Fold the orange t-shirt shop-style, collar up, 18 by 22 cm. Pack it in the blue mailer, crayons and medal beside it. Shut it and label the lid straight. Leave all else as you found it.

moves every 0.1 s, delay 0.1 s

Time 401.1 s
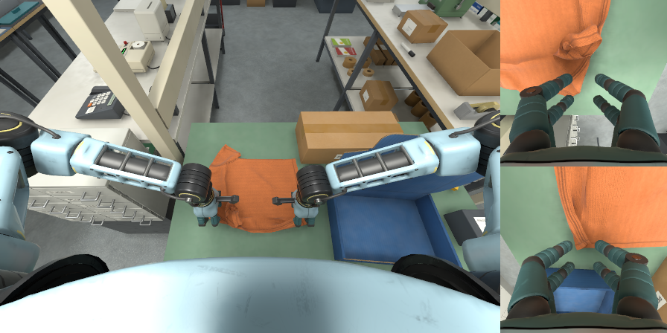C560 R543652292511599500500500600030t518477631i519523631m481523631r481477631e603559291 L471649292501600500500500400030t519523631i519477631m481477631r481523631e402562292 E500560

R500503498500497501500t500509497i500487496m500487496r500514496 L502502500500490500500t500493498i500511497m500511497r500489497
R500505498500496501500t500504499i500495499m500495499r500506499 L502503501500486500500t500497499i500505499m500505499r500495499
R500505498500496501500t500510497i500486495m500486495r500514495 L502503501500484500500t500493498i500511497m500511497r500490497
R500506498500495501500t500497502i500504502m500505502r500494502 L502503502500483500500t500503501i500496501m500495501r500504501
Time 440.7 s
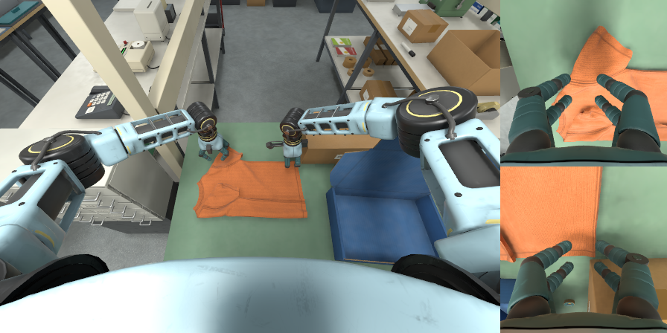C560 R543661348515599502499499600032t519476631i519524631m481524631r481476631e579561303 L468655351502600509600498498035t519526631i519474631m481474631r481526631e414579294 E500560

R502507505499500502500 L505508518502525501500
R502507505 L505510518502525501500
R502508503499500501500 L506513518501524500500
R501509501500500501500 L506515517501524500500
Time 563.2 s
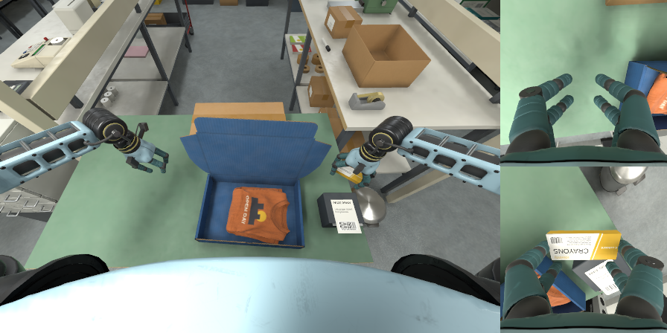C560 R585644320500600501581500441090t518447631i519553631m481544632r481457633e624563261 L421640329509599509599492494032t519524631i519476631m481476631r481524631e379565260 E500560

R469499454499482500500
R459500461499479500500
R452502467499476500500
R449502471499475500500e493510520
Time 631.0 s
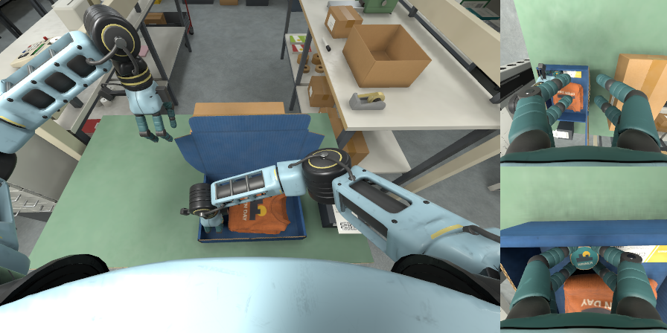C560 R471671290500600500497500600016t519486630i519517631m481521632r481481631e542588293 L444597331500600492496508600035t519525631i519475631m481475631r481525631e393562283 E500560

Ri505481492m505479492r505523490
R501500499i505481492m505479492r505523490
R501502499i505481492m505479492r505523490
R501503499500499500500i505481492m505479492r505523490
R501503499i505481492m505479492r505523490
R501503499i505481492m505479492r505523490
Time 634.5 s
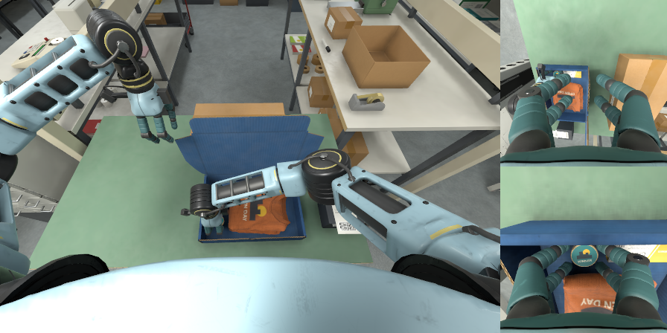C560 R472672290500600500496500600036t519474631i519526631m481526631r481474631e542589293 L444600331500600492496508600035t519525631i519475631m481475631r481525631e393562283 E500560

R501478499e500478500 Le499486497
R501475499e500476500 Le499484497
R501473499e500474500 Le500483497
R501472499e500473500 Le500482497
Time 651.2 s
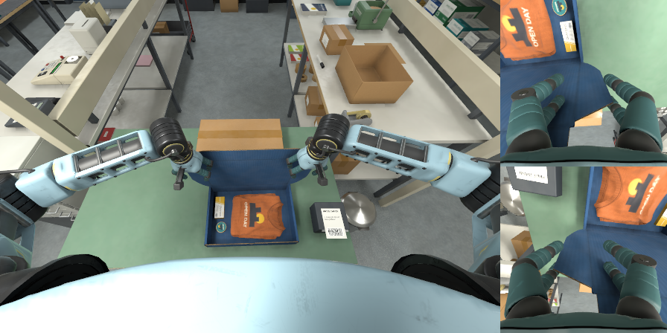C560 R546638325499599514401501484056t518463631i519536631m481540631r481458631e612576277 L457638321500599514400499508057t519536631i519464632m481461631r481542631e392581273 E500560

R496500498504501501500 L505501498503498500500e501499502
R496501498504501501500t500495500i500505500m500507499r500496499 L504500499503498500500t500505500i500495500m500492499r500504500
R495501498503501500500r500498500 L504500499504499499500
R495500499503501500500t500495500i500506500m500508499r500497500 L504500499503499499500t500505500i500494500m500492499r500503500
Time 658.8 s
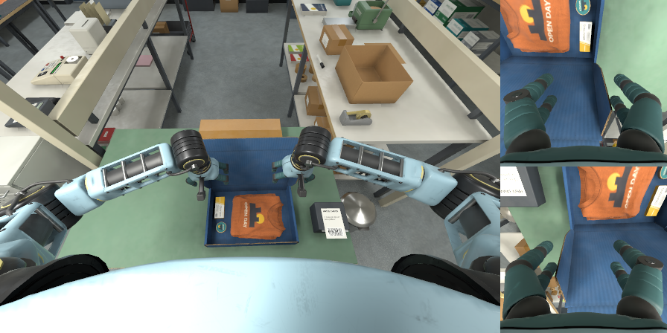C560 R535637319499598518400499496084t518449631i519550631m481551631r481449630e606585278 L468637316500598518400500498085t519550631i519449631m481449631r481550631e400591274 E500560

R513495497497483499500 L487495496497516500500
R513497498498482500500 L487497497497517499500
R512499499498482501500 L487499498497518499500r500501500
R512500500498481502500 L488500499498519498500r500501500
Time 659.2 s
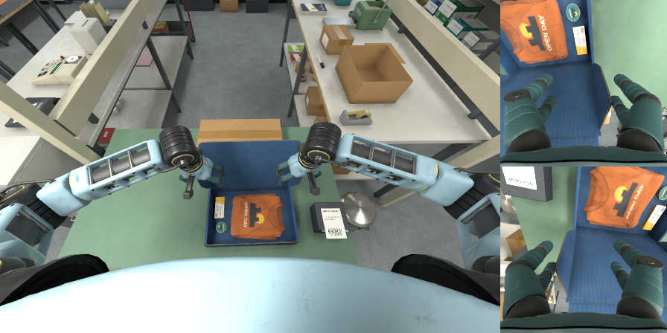C560 R539636318496599515403500477084t518449631i519550631m481551631r481449631e610582276 L464636316504599515401501516085t519550631i519449631m481449631r481550631e395588272 E500560

R512501500498481503500 L488501500498519497500
R511501501498480505500 L489501500499520496500
R511502502499480506500 L489502501499520495500
R510502503500480506500 L489502502500521494500
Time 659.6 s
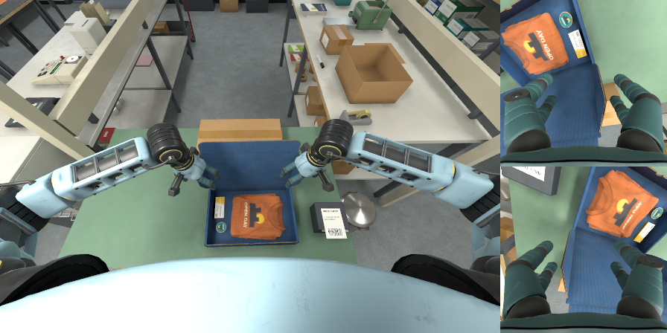C560 R543637319489599511410495456084t518449631i519550631m481551631r481449632e614579272 L461637316510599511407505537085t519550631i519449631m481449631r481551631e391584268 E500560

R510503504500479507500t500501500m500498500 L489502504501521493500m500502501r500499500
R511503506501479507500m500499500r500501500 L489503505501521492500t500496500i500506501m500508501r500494501
R511503507501479508500r500499500 L488503506502521492500t500498500i500502500m500502500r500498500
R512502507502479509500t500505501i500493501m500492501r500506501 L488503506502521491500t500494500i500509500m500509500r500491500
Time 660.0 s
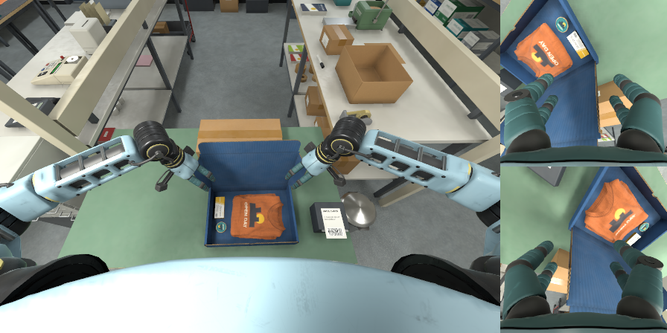C560 R545638320480598508421489439084t518450631i519550631m481550631r481449632e616577270 L458638317519598509417511555081t519549631i519451632m481453632r481548632e387582266 E500560

R512502507503478509500t500503500i500497500m500497500r500503500 L487503506503522491500t500499499i500501499m500500499r500499499
R512502506503478510500t500507500i500489500m500488500r500511500 L487502505504522491500t500495500i500506500m500507500r500494500
R512502506504479510500t500501500i500499499m500499500r500501499 L487502505505521491500t500499500i500500499m500499500r500500499
R512502506504479510500t500504500i500494500m500493500r500505500 L488502505505521490500i500499500r500501500
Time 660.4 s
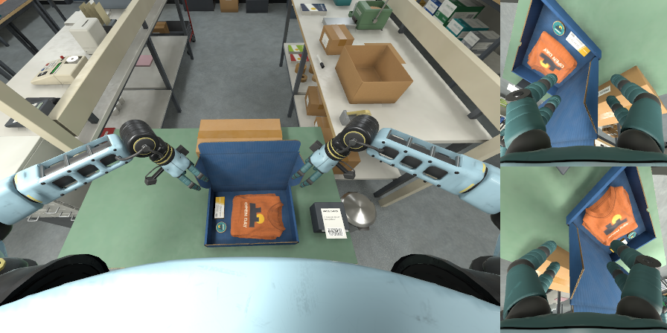C560 R549639323467594503442483420071t518456631i519543632m481542631r481456632e619575266 L454639319532595506437517576072t519544631i519457631m481457631r481543631e384578261 E500560

R513502506505480510500t500501500i500500499m500501500r500499500 L488502505505520490500t500499500i500499500m500499500r500501500
R512502507506480510500t500501500i500501500m500502500 L488502506506520490500t500499500
R512502507506481510500i500500499m500501500 L487501506507519490500t500500499
R512501506506481510500t500503500i500494500m500494500r500505500 L488501506507519490500t500495500i500509500m500508500r500491500
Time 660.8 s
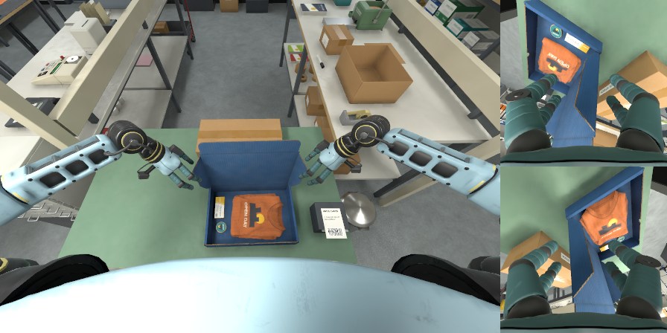C560 R553639325456590500463482409070t518457631i519543631m481543631r481456632e620574264 L450639322543590503457518588072t519544631i519455631m481456631r481544631e382576259 E500560

R511500506506482510500i500497500m500497500r500503500 L489501505507518490500t500496500i500505500m500504500r500496500
R510500506506484510500r500503499 L490500505507516490500t500491500i500512499m500512499r500488499
R509500506506485510500t500504500i500492500m500493500r500506500 L490500506507515491500t500497500i500502500m500502500r500498500
R509500507506487509500t500512498i500480497m500481497r500518497 L491500506506513492500t500493499i500510499m500510499r500490499
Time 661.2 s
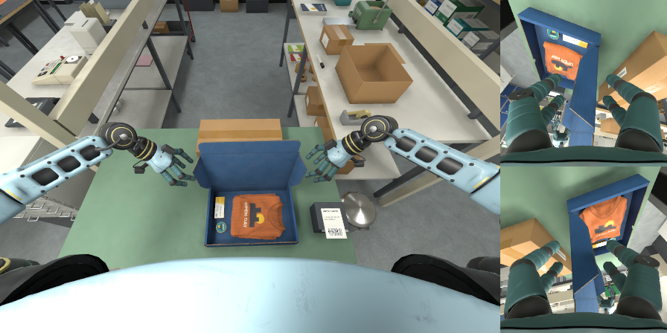C560 R556640327448585496481484403064t518460631i519539631m481539631r481459631e620574264 L448639323552585500474516595058t519538631i519463631m481464631r481537631e382576258 E500560

R508500508506488509500t500504500i500497500m500497500r500505500 L492500507506512492500t500499500i500501500m500501500r500499500
R506500508506489508500t500507499i500493499m500493499r500509499 L493500507506511492500i500500501m500499500
R504500508506491507500t500500501i500506501m500505501r500497501 L495500508506509493500t500499500i500501500m500501500r500499500
R501500507505493506500 L498500507505508494500t500498500i500501500m500500501r500500501
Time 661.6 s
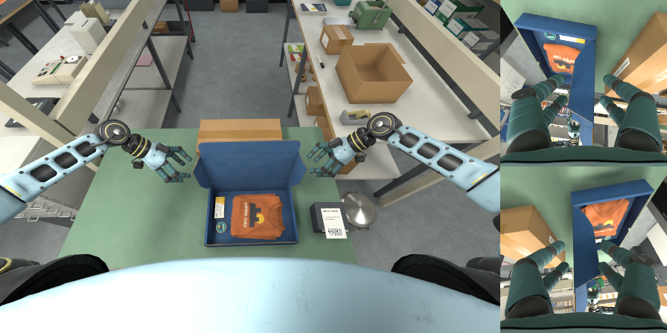C560 R558639330440580494497490401045t518468631i519529630m481530631r481470631e619576265 L445640326560580498490510599053t519535631i519466631m481466631r481534631e382577258 E500560

R498500506504494505500t500500501i500501500m500501500r500501500 L501500506504506496500t500496500i500503500m500503500r500497500
R495500506503496504500t500501500r500501500 L504499506504504497500t500494500i500510499m500510499r500490499
R494499506503497503500i500499500m500499500r500501500 L506499506503503497500t500498500i500502500m500502500r500498500
L505499505t500493499i500511498m500511498r500489498
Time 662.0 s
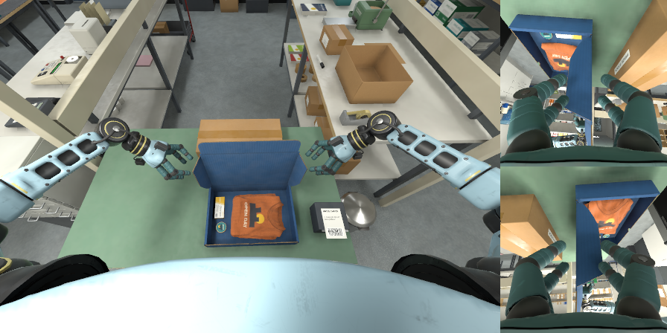C560 R557640332437577493502494400047t518468631i519531631m481531631r481469631e618578266 L446640328563578498495507600043t519530631i519471631m481471631r481529631e383579259 E500560

R497499502 Lt500501500i500497500m500497500r500503500
hold
Lr500506501
hold
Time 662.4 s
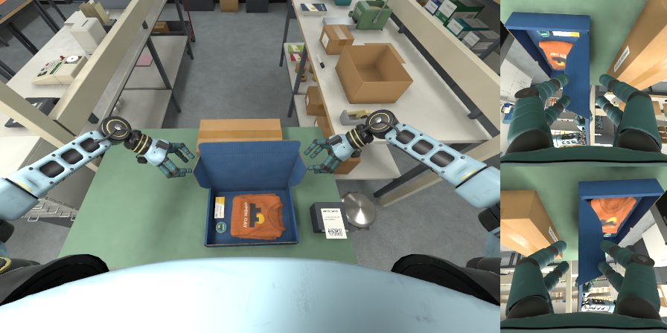C560 R556639333436577494503495400047t518468631i519531631m481531631r481469631e617578267 L446639329564577498497506600043t519530631i519471631m481471631r481529630e384580260 E500560

hold
R497500498t500501500i500499500m500499500r500501500 L503500499i500501500m500501500r500499500
R493500498t500505499i500493499m500493499r500507499 L506500499501500500500t500496500i500506499m500506499r500493499
R489500497t500501500i500499500m500499500r500501500 L510499498t500500501i500500501m500500501r500499500
R487499497t500505499i500492499m500492499r500508499 L512499497t500495499i500507499m500507499r500493499
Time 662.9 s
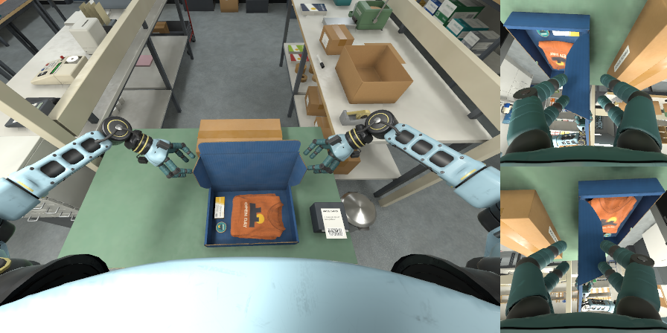C560 R555640333436577494503495400041t518471631i519529631m481528631r481472631e617579267 L448640329564577498497505600041t519529631i519472630m481472630r481528631e385580261 E500560

R486499496t500499500i500502500m500502500r500498500 L514499496t500501500i500498500m500498500r500502500
R485499495 L515499496i500498500m500498500
R485499495i500503501m500505501 L516499497m500496501
R484499496t500500501i500500501m500501500r500501500 L516499497t500500501i500500501m500499500r500500501
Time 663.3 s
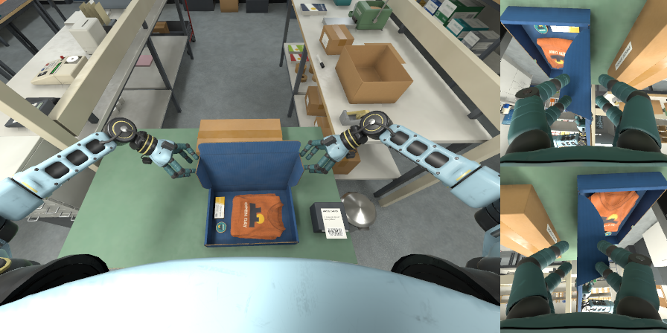C560 R550639332436577494503495400041t518471631i519528630m481528631r481472631e616579267 L452639329564577498497505600041t519529631i519472631m481472630r481528631e385581261 E500560

R484499497t500505500i500492499m500492499r500508499 L516499498t500495499i500508499m500508499r500492499
R484499497t500511498i500483496m500483496r500518496 L516499498t500488498i500518496m500518496r500482496
R485499498t500518494i500473490m500472490r500527490 L515499499t500481494i500528490m500528491r500472490
R486500499t500518493i500474489m500473489r500527489 L514500500t500482494i500526489m500527489r500473489
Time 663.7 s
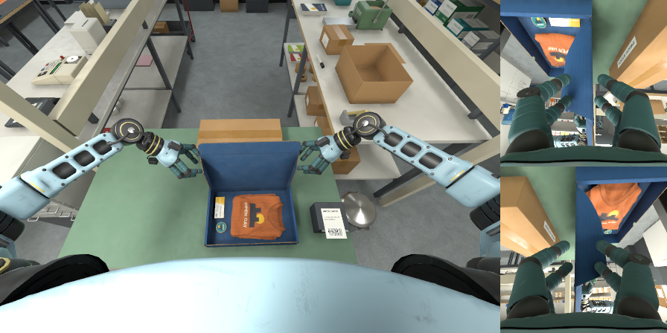C560 R546639332436577494504495400031t518475631i519523630m481523630r481477630e616580268 L456639328564577498497505600031t519525630i519477630m481476630r481523630e386582262 E500560

R487500500t500508498i500489496m500484495r500515495 L514500501t500492497i500512495m500516494r500483494
R487499501t500491505i500512507m500507504r500491505 L513500501t500509505i500488507m500493504r500508504
R488499501t500490506i500517509m500510505r500488506 L512499501t500510505i500482508m500490505r500512505
R489499501t500493504i500512507m500509505r500490505 L512500501t500507504i500488507m500491505r500510505
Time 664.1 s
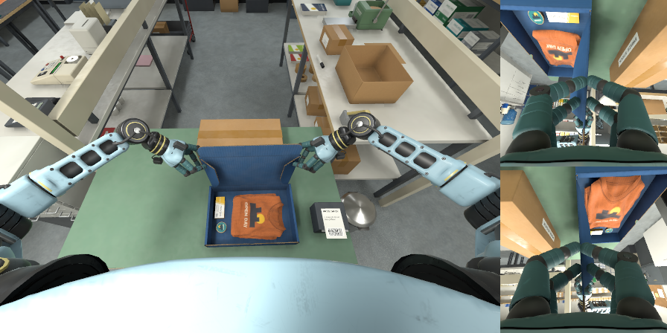C560 R542639332436576494504495400008t518484629i519509627m481514629r481486629e614581270 L460639329564577498497505600007t519515629i519492626m481486628r481514628e388584264 E500560

R492500502500500500500t500502500i500499501m500497500r500503500 L510500502t500498500i500501501m500502500r500497500
R493500502t500510496i500486494m500483494r500516494 L508500502t500491497i500514495m500514495r500484495
R494500502t500518492i500474487m500471486r500528487 L507500503t500484494i500524489m500525489r500474489
R494500502t500520490i500472483m500467482r500531483 L506500503t500481491i500528483m500532483r500467482
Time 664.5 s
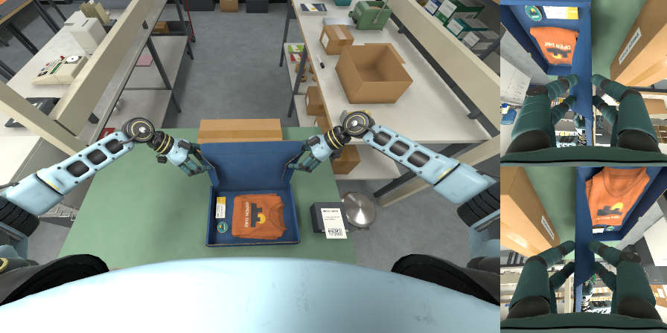C560 R540639333436577494504495400013t519483630i519512630m481518631r481483631e613582271 L463639330564577498497505600012t519516630i519488629m481482630r481518631e389585265 E500560

Rt500511495i500484491m500477487r500520490 Lt500487494i500518489m500528485r500473485
Rt500506498i500488494m500486493r500514494 Lt500492497i500511495m500519491r500481491
Rt500505499i500490495m500488494r500512495 Lt500496499i500506498m500511496r500488495
Rt500503499i500492496m500490495r500509496 Lt500498500i500502500m500507498r500492497
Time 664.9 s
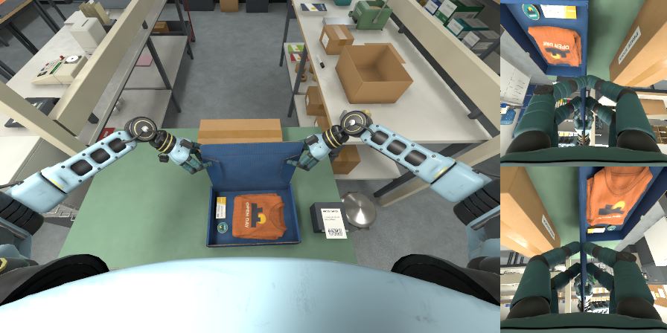C560 R539640333436577494503495400000t519489628i519505626m481510628r481490628e612582272 L464640331564577498497505600000t519509628i519499625m481491628r481509628e390585266 E500560

Ri500493497m500492497r500508497 L502499499t500500501i500499502m500503499r500496499
Rt500502500i500494498m500493498r500506498 Lt500502501i500495503m500501500r500499500
Rt500501500i500495498m500494498r500505498 Lt500503502i500494504m500499501r500501501
Ri500495498m500495498r500504499 Lt500504501i500493503m500498501r500502501
Rt500501500i500497498m500496498r500503499 Lt500504501i500493503m500498501r500502501
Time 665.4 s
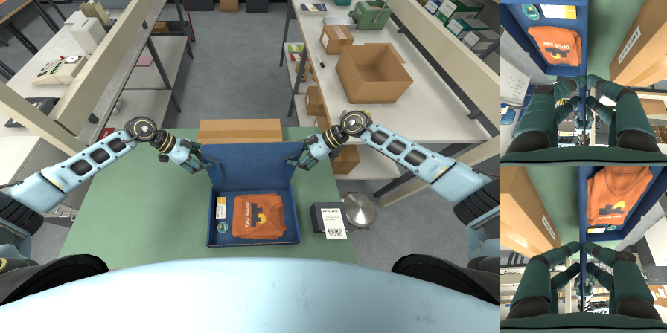C560 R538640333436577494503495400000t519488628i519505627m481510628r481489628e612582272 L464640331564577498497505600002t519512630i519494628m481488630r481511629e390585266 E500560

Rt500500501i500498499m500498499r500503499 Lt500503501i500495502m500498501r500502501
Rt500499500r500502499 Li500496501m500499500r500502501
Ri500499499m500499499 Lt500502501i500497501m500499500
Rt500499500i500500499m500500499r500501500 Li500494501m500499500r500503501
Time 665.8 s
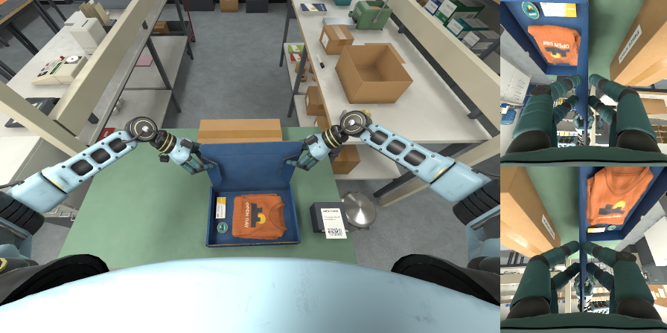C560 R538640333436577494503495400002t519487629i519505627m481511629r481488629e612582272 L464639331564577498497505600009t519515631i519490630m481485631r481514630e390585266 E500560

Rm500499500
Rt500503499i500495498m500494498r500506498
Rt500506498i500492496m500490496r500510496
Ri500491496m500489496r500511496 Lm500502500r500499500
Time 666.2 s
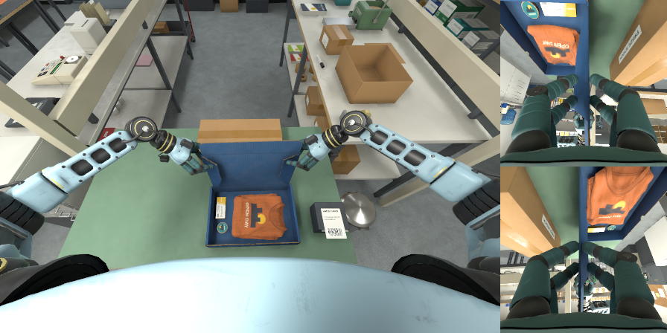C560 R538640333436576494503495400002t519487629i519505626m481511629r481488629e612582272 L464639331564577498497505600015t519516631i519485631m481483631r481516631e390585266 E500560

Rt500507498i500490496m500490496r500512496
Rt500504499i500493497m500494498r500508497 Lt500502500i500497500m500499500r500502500
Rt500501499i500498499m500498499r500503499
R499499498t500499500i500501500m500501500r500499500 L499500499500499500500t500504500i500495500m500496500r500505500
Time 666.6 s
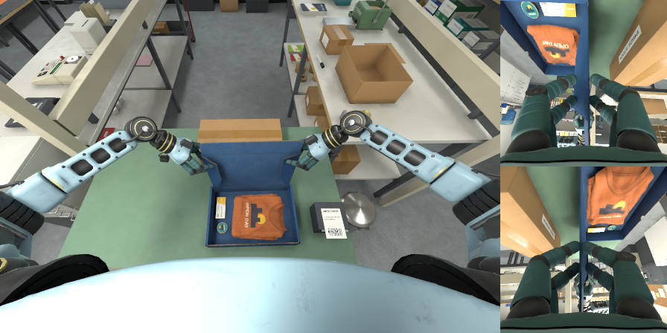C560 R538640333436576494503495400000t519488629i519505626m481509628r481489629e612582272 L464639331564577498497505600018t519517631i519483631m481482631r481517631e390585266 E500560

R500499497500499500500t500497500i500503500m500503500r500497500 L498499498
R502499496t500499500i500500499m500500499r500500499 L496499497t500505500i500495500m500494500r500506500
R504499496t500498500i500502500m500501500r500499500 L495499496t500504500m500495500r500504500
R506499496t500495500i500508501m500505500r500495500 L494500496t500506500i500495500m500493500r500505500
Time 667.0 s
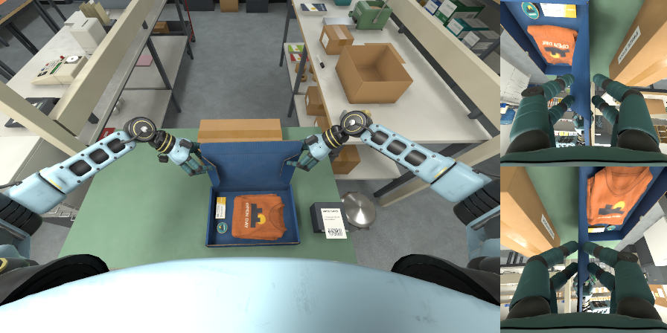C560 R539639333436576493504495400005t519485629i519506626m481513629r481485629e612582271 L463639330564577499496505600028t519522631i519478631m481476631r481522631e389585266 E500560

R509499496t500489501i500515503m500512501r500489501 L492500495t500504500i500496500m500495500
R511499496t500489502i500514504m500512502r500489501 L491500495t500506500i500494500m500493500r500506500
R513499496t500490502i500515504m500516502r500488501 L488499495t500504500
R515500497t500494501i500512502m500515501r500492501 L485499496t500505500i500494500m500493500r500506500
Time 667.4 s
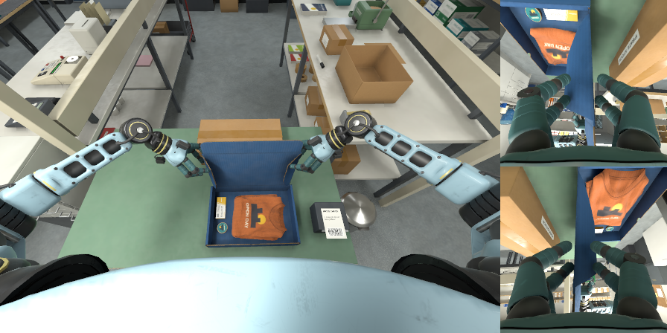C560 R542639332436576493504495400031t519474631i519521630m481526630r481474631e614581270 L460639329564577499496505600040t519528631i519472631m481470631r481528631e388584264 E500560

R518500498t500495500i500510501m500515500r500494500 L482499497
R521500499i500507500r500497500 L479500498m500496499
R523499500m500505500 L477500498m500501500
R524499500m500496500 L476500498m500503500
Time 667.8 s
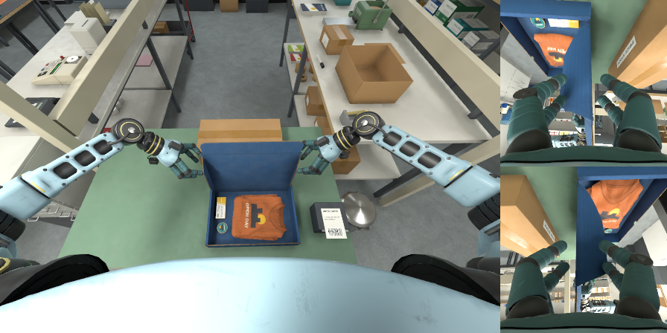C560 R548639332436576493504495400045t519469631i519530631m481539631r481469631e616580268 L454639329564577499496505600046t519531631i519469631m481465631r481531631e386582262 E500560

R524500500m500493500 L476500499
R522500500 L478499499
R516500500 L484499499
Rm500498500 L491499499
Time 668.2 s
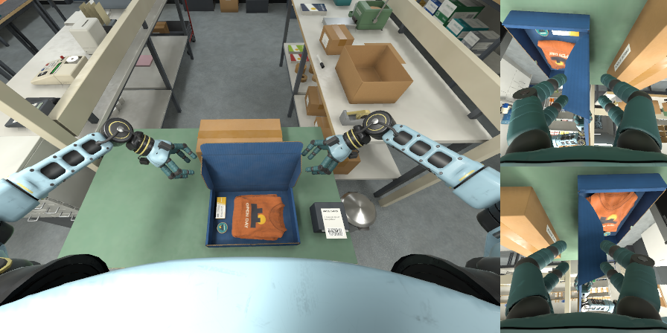C560 R555639332436576493504495400046t519469631i519531631m481533631r481469631e617579266 L447639329564577499496505600047t519531631i519469631m481468631r481531631e384580260 E500560

hold
hold
hold
hold
R502492500501500498500t500502500i500497500m500496500r500504500 L495502500502503502500t500502500i500498500m500499500r500502500
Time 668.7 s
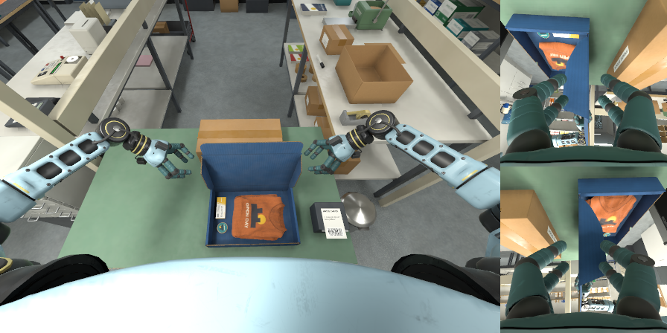C560 R556639332436576493504495400046t519469631i519531631m481532631r481469631e617578266 L446639329564577499496505600047t519531631i519469631m481468631r481531631e384579260 E500560

R504484500502501496500t500510498i500484497m500484497r500516497 L490505501504506504500t500503500i500497500m500497500r500503500
R505477501503501494500t500504500i500494500m500494500r500506500 L486507502506509507500t500503500i500497500r500503500
R505473500504501492500t500513497i500482495m500482495r500518495 L484508502508510508500t500504500i500496500m500496500r500504500
R504471500504501491500t500497501i500506501m500505501r500494501 L484508502508511509500
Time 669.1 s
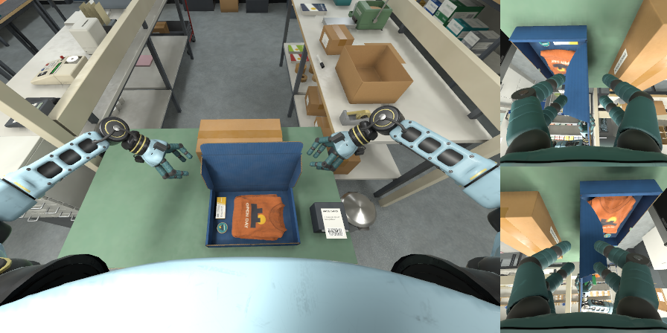C560 R557635333439579495503497400031t519475630i519522630m481523630r481478630e619576266 L443641329561579498502501600052t519534631i519466631m481466631r481534631e384579260 E500560

R503470499505501491500 L484509502509512509500t500504500i500496500m500496500r500504500
R501469499505501491500 L485510503509512510500
R500468499505501490500 L486512503509513510500t500503500i500496500m500496500r500504500
R496465499505501489500i500502501m500502501 L488513504509514510500
